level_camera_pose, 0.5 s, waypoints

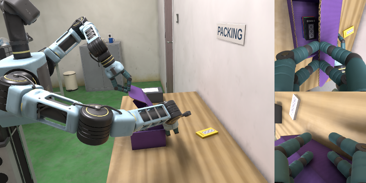R 112 479 883, 6 65 75, 22 73 -65, 26, tips 19 -21 131, 19 21 131, -19 21 131, -19 -20 131. L -66 298 915, 48 87 5, 87 -49 9, 0, tips 19 5 129, 19 -7 130, -19 -8 130, -19 4 129. Base. Camera 548, -2 33 94, 100 7 0
R528620471506565575522573435026t500500500i500500500m500500500r500500500 L483574479548587505587451509000t500500500i500500500m500500500r500500500 B500500500

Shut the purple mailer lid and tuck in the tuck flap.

R528620471506565575522573435027i500501500r500499500 L486592479560580507580440508000t500498500i500507497m500509496r500495498
